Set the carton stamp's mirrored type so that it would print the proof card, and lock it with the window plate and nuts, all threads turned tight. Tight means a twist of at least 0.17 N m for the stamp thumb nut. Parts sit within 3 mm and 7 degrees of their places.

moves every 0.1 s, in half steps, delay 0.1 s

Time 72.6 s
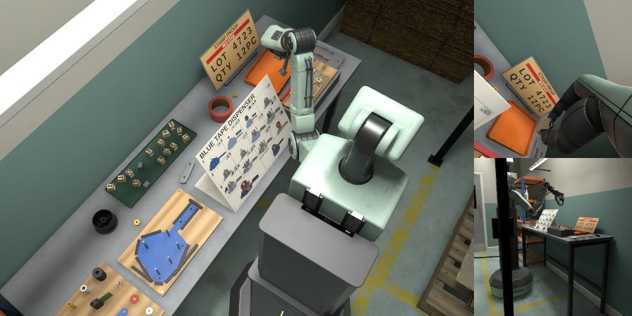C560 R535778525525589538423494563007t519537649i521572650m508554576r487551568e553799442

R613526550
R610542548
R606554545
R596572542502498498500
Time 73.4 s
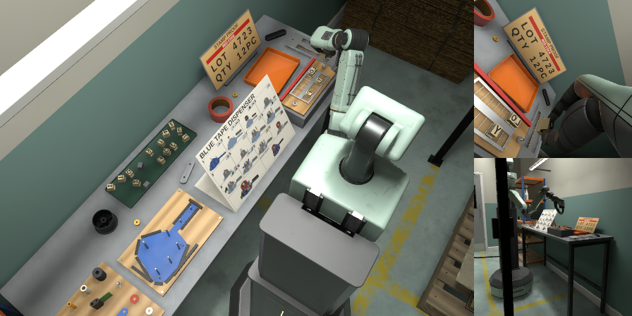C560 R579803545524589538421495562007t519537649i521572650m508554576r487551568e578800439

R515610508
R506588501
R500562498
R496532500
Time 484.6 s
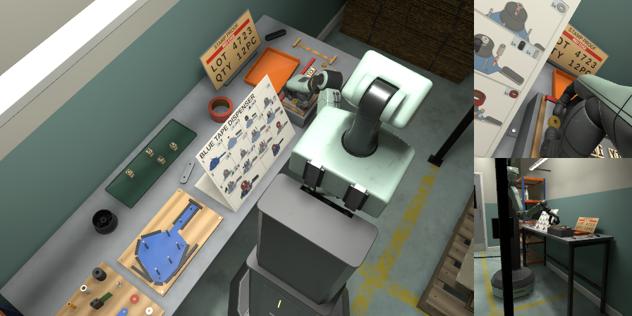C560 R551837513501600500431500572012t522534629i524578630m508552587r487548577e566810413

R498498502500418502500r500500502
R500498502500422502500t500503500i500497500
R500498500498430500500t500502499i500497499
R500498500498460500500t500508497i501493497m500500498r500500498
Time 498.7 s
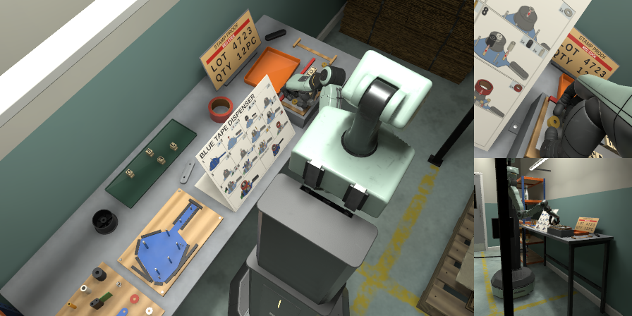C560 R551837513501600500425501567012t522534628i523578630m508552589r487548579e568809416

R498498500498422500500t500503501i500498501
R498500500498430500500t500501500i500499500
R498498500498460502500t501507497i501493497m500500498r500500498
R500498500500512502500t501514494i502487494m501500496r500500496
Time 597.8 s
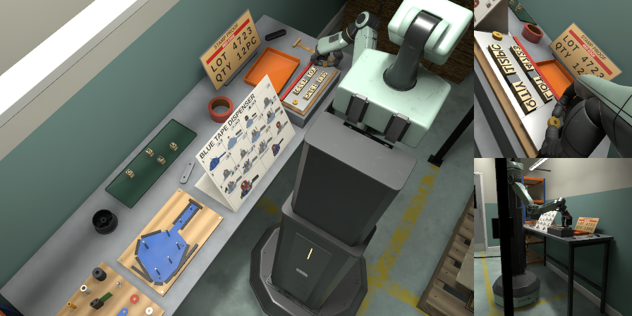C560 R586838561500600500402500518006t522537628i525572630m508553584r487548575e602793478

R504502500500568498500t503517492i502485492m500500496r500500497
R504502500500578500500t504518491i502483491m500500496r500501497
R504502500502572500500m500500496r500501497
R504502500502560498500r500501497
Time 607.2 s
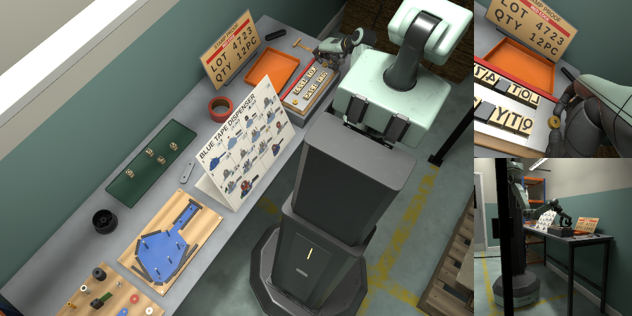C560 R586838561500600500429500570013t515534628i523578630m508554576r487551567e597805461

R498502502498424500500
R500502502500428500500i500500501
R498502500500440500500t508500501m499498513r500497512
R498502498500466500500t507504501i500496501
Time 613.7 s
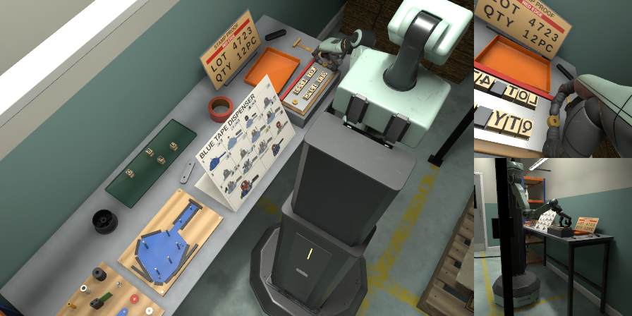C560 R587838561500600500438499579008t520537628i530573630m508553576r487551568e597806459

Ri499506501
Rt500499500i500505501
hold
hold
R500502502500496500500t502501500i494501500m500499511r500499509
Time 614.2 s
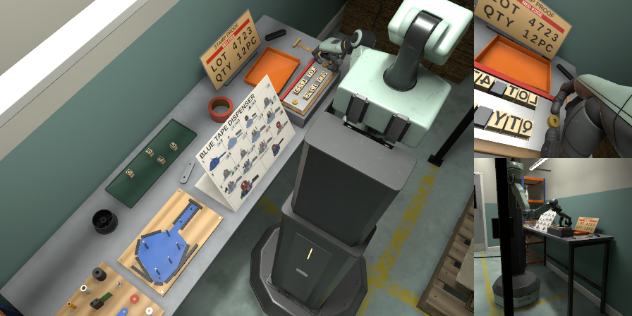C560 R587838561500600500438499579014t521533628i529579630m508554579r487550571e597806459

R498502502500476500500t502503499i495497499m500499509r500499507
R498502502498454498500t502506498i497495498m500500502r500500502
R498502502498434498500t501506498i500494498m500500496r500500497
R498500502500424500500t500498501i499502502m500500503r500500503
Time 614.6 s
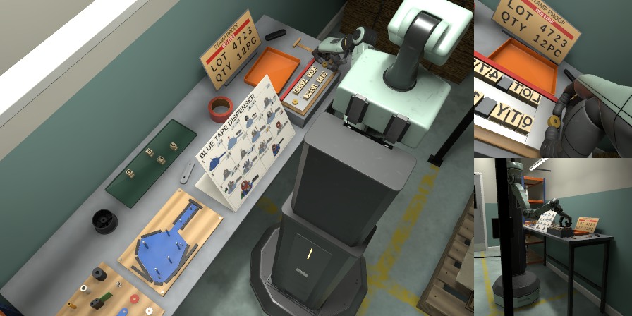C560 R586838561500600500429500570011t522535628i524578629m508552588r487549577e598804464

R500498502500428502500t499496502i498505503
R500498502500440502500t499499501i499500502m500500504r500500503
R498500502500466500500t500509496i501491497m500500498r500500498
R498502500498490500500t502518492i503484492m500500496r500500496
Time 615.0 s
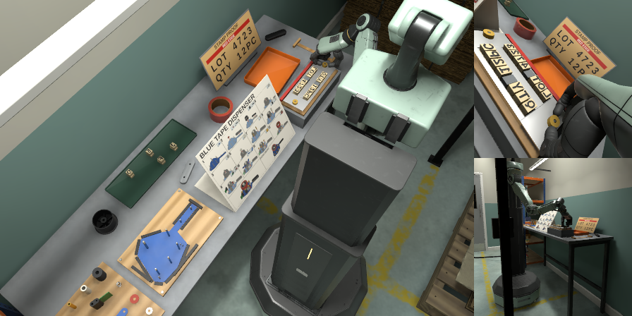C560 R586838561500600501402500519011t522535629i523577630m508552589r487549579e602794477

Rt502519491i503484491m500500496
R500500498500504500500t502519492i503484492m500500496r500500497
R500500498500526498500m500500496r500500497
R502500500500550498500m500500496r500500497
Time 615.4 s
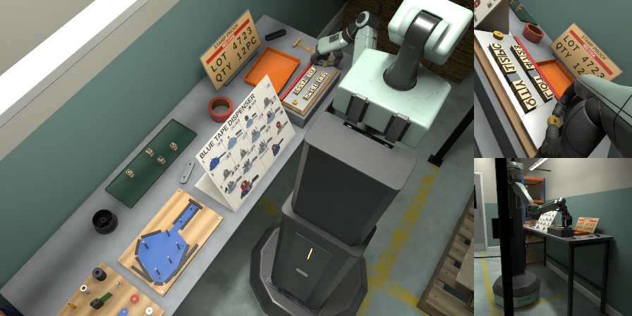C560 R586838561500600500401500515006t522538628i524574629m508552584r487549575e602793478

R500500500500568500500m500500496r500501497
R502502500500578500500t505518491m500500496r500501497
R504502500502572500500
R504500500502560498500m500501497r500501497
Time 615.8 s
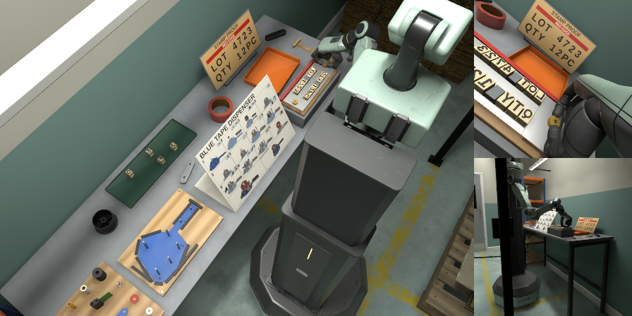C560 R586838561500600499419500558005t519539628i524573629m508552579r487550571e599802466

R504500500500536498500
R502502500
Rt508518491m500501499r500501499
hold
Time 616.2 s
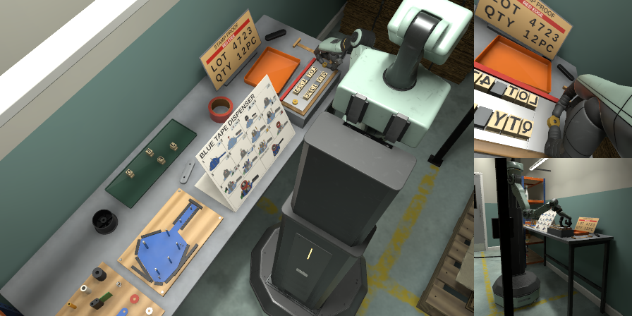C560 R587838561500600500438500578005t518539628i524573629m508553576r487551568e597806460

Rt506514494i502487494
R502502500500502500500t502505498i501495498
Rt500499500i500501500m500499501r500499501
hold
Ri500501500
Rt501499500i500501500
Rt500497500i499503500
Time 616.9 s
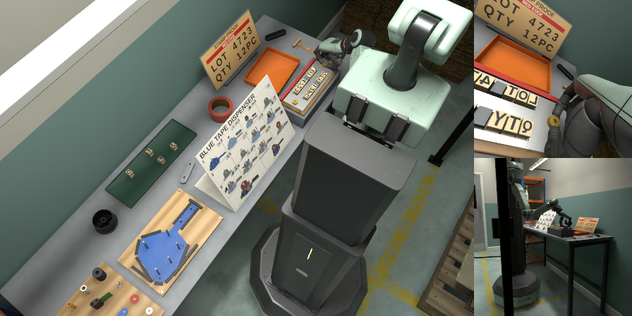C560 R587838561500600500438500579007t518538628i524575629m508553576r487551568e597806460

R500500500t500496500
Ri499503501
Rt500499500
R498500500500496500500t500501500
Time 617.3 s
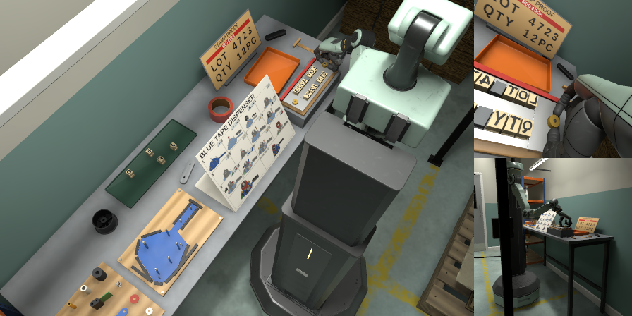C560 R587838561500600500438500579012t518534628i524577629m508553576r487551568e597806459

R498500502500476500500
R498502502500452500500
R498502502500434500500
R498502502500424500500
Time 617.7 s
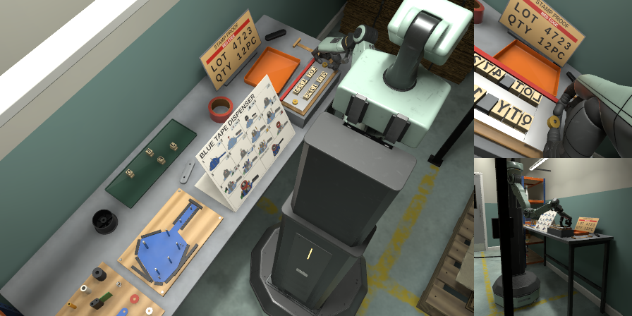C560 R586838561500600500425500566012t518535628i523578629m508553576r487551569e598804464

R498502500498428500500i500500501
R498500500498440500500t505501501m500499513r500498511
R498500500500466500500t504504501i500497502
R500500500i500496501
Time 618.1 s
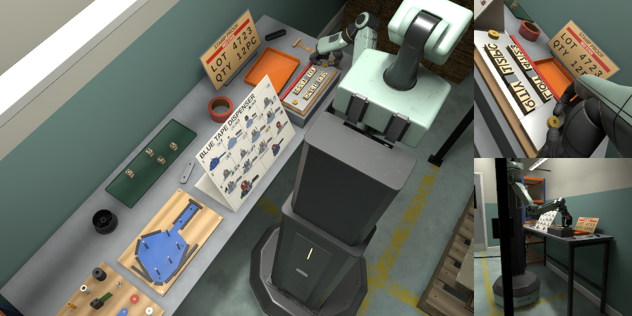C560 R586838562500600500401500515010t520535629i523577630m508552584r487549575e601794477

R502502498t501499500i500496501
Ri500495500
Rt502503498i501497499
Rt502512495i502491495m500500497r500500497
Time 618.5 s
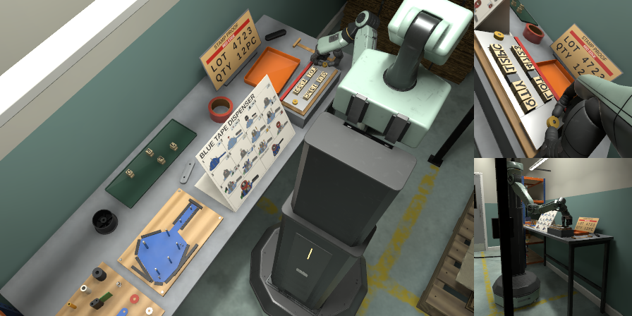C560 R586838561500600500401500514009t522535629i524574631m508552589r487549579e602793479

Rt502519491i503485491m500500496
R502502500500504500500t502520491i503484491m500500496r500500496
R502500500500526500500i504482491m500500496r500500497
R502502500500550500500m500500496r500500497
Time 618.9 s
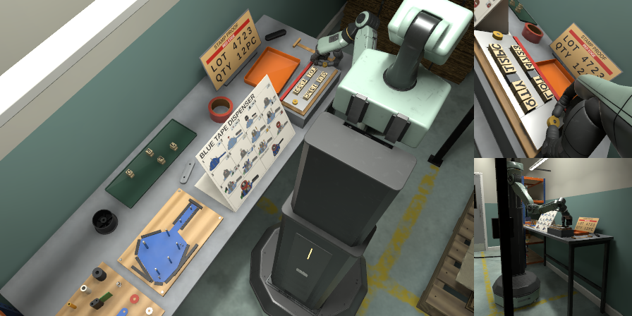C560 R586838562500600500402500517006t521538628i525573630m508552585r487549575e602793479

R502502496500568498500i499482490m500500496r500500497
R502502496500578498500t504519491i492485491m500500496r500501497
R502500498502572500500t506519491i491485491m500500496r500501497
R500500502502558500500t507519491i491484490r500501497
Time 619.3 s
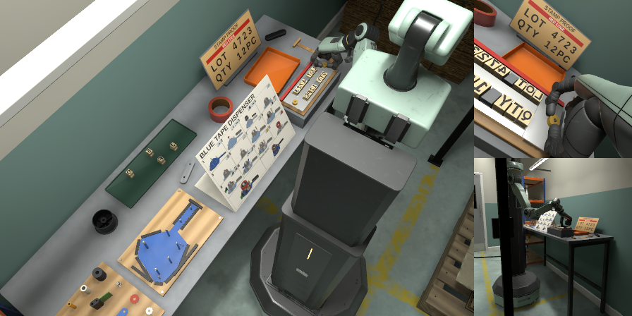C560 R587838561500600499423500564000t519541627i536569630m508552579r487549571e599802466

R500502504500534498500i493482489m500501498r500501497
R505502509
R511502511500504498500t511518491m500501499r500502498
Rt508519491m500501499
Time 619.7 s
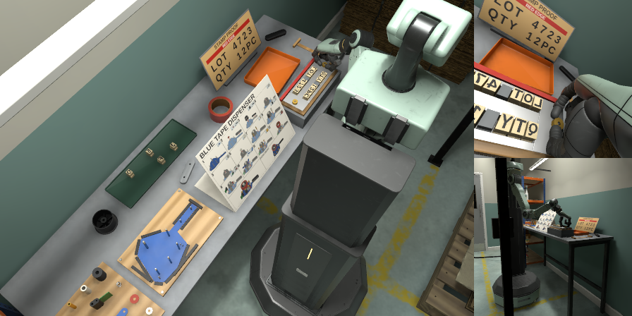C560 R585838559499600499437500578003t516540628i525571631m508553577r487551568e596806459

R515504512502504498500t506515493i502485491
Rt501506498i501495498r500499501
Rt499500499i501501500m500499501
Rt498500500i500501500
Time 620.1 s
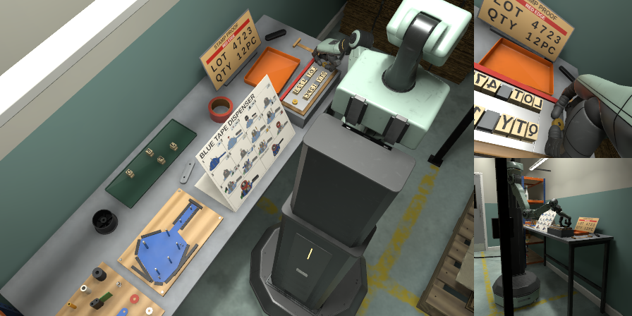C560 R585838560499600500437500578004t518540628i525571631m508554576r487552567e596807459

R515502512t499499500i499502500
Rt499499500i499502501
Rt499497500i499504501
R515502510t501493502i498508501m500499504r500499503
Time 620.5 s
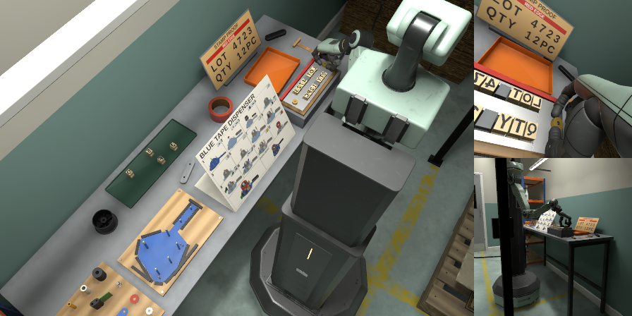C560 R585838560500600500438500578006t517538628i526573630m508553577r487551568e596807459

Rt504490502i498512500m500500507r500499506
R502502502t505494500i497511500m500500507r500498508
R496502500t504497499i496509500m500500507r500499507
Rt503500500m500500506r500499505
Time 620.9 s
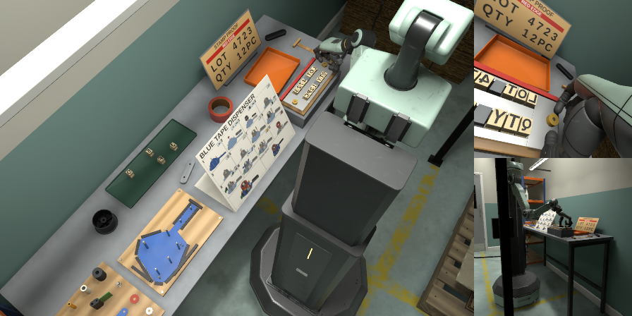C560 R587838561500600500439500579021t520529629i523584630m508553584r487549576e597806459

Rt502502500i500499501
Rt501507499i501492499m500500499r500500499
Rt501512496i502487496m500500496r500500496
Rt500512496i502486496
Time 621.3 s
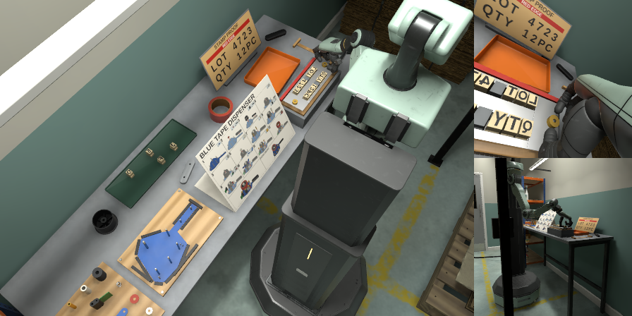C560 R587838561500600500439500579015t523534628i523582629m508553588r487548578e597806459

Rt499494502i499504503m500500503r500500503
Rt499490503i498508504m500500503
R502498500t499490503i498509503m500500503
R502494500t500497501
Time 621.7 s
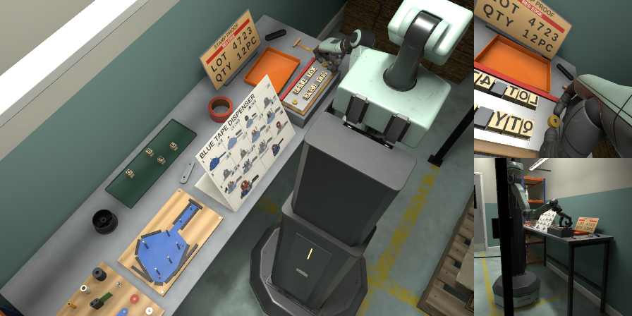C560 R586838561500600500439500579017t522531629i523581630m508552588r487548579e597806459

R502488500
R500480502
R500470500t500498500i500501500
R501460492t500494500i500504499
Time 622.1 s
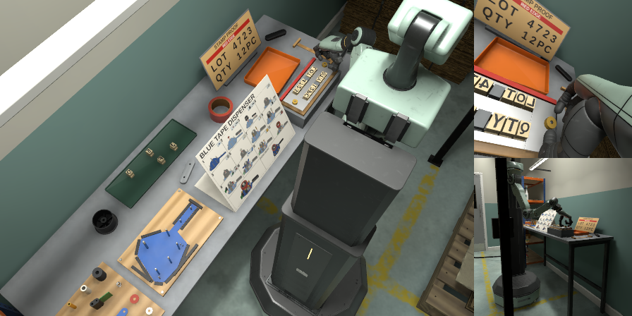C560 R587834561500600500439500579020t522530629i522585631m508552589r487549580e597806460

R500450482t499491503i499507503
R500436464t497490509i498506507
R499428448t496494507i498504507
R499440450i498504505
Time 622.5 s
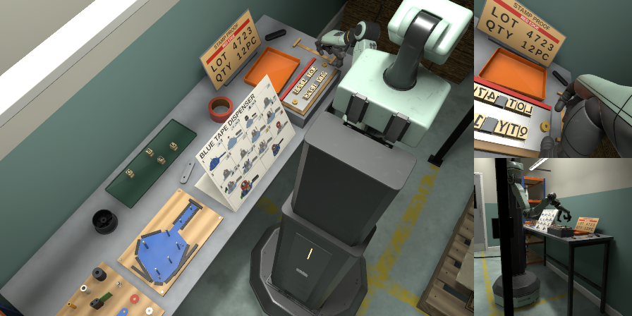C560 R587822555500600501439499579035t520519636i521593636m508552589r487549580e597806460

R500460464t498499502i499503503
R500480482
Rt502499501
R500500500
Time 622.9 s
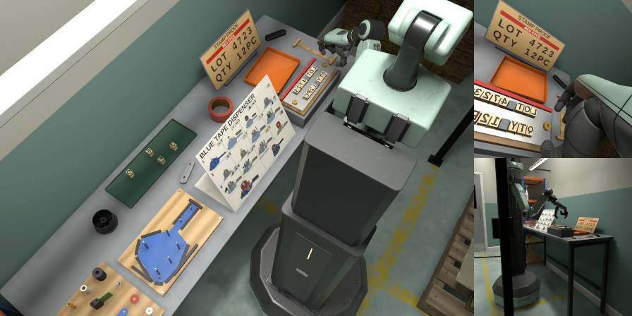C560 R587814549500600501439499579038t518517638i520596640m508552589r487549580e597807458

hold
hold
hold
hold
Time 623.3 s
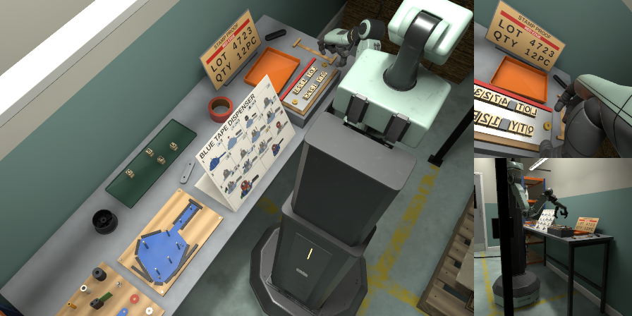C560 R587814549500600500439500579039t520516639i520596640m508552589r487549580e598807459

hold
hold
hold
hold
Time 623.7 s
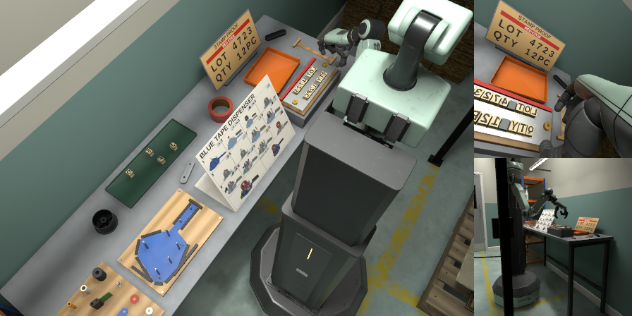C560 R587814549500600500439500579039t520516639i520596640m508552589r487549580e598807459

hold
hold
hold
hold
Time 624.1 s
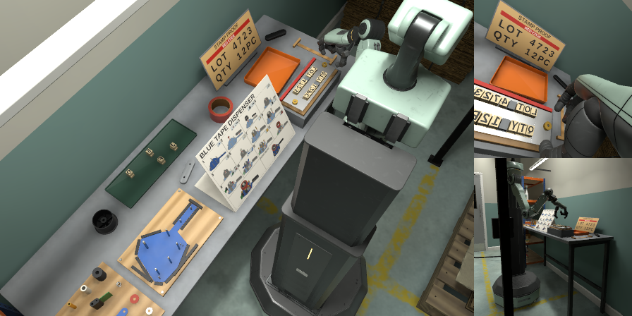C560 R587814549500600500439500579039t520516639i520596640m508552589r487549580e598807459

done
